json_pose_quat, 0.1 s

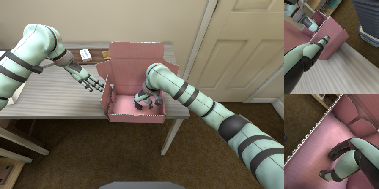R 476 -16 821, -6 -29 -95, 19 94 -30, 35, tips 13 15 104, 18 63 105, 3 63 105. L 508 244 932, 2 26 -96, 6 96 26, 24, tips 47 -87 63, 22 -118 85, 4 -129 86. Base. Head 0 43. Camera 153 -1 1334, 61 0 -79, 0 -100 0
{"right": {"position": [0.476, -0.016, 0.821], "rotation": [0.017, -0.099, -0.984, 0.150], "gripper": 0.035, "thumb": [0.013, 0.015, 0.104], "index": [0.018, 0.063, 0.105], "middle": [0.003, 0.063, 0.105]}, "left": {"position": [0.508, 0.244, 0.932], "rotation": [0.005, 0.032, 0.991, 0.133], "gripper": 0.024, "thumb": [0.047, -0.087, 0.063], "index": [0.022, -0.118, 0.085], "middle": [0.004, -0.129, 0.086]}, "base": [0.000, 0.000, 0.000], "head": [-0.002, 0.753]}

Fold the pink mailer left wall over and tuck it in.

{"right": {"position": [0.476, -0.017, 0.813], "rotation": [0.018, -0.100, -0.982, 0.158], "gripper": 0.047, "index": [0.018, 0.087, 0.104], "middle": [0.003, 0.063, 0.106]}, "left": {"position": [0.510, 0.243, 0.931], "rotation": [0.006, 0.031, 0.991, 0.131], "index": [0.022, -0.120, 0.082], "middle": [0.003, -0.131, 0.084]}}
